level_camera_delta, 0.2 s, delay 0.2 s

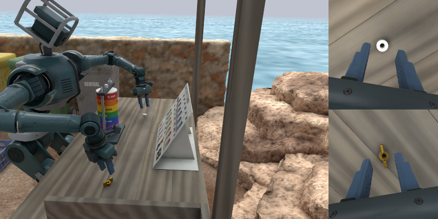R -199 538 762, 15 96 22, 84 -1 -54, 34. L -112 545 1445, 17 97 -20, -74 -1 -68, 38. Base. Camera 613, 1 37 93, 100 -2 0

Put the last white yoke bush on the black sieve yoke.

R500500500 L500505499501500501500
